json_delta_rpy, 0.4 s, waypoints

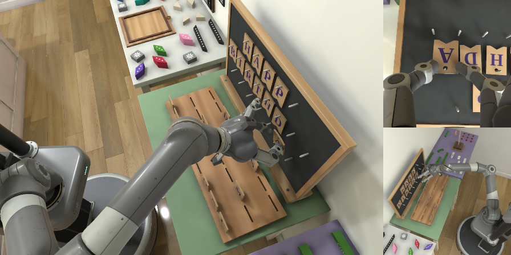R 798 79 243, 79 27 -55, -33 95 0, 30, tips 0 -27 176, 30 117 163, 0 25 178, -30 117 164. Base. Camera 630 -249 851, -7 53 -85, 100 0 -8

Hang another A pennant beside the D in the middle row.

{"arm": {"position": {"x": 6.2, "y": 2.7, "z": 1.3}, "rotation": {"roll": 0.0, "pitch": -0.4, "yaw": -0.1}, "grip": 0.17, "thumb": {"thumb_x": 0.0, "thumb_y": 1.1, "thumb_z": -0.2}, "index": {"index_x": 0.0, "index_y": -0.4, "index_z": 0.4}, "middle": {"middle_x": 0.0, "middle_y": -1.9, "middle_z": 0.1}, "ring": {"ring_x": 0.0, "ring_y": -0.6, "ring_z": -0.2}}, "base": {"forward": -0.1, "left": 0.0, "turn_left": 0.0}}
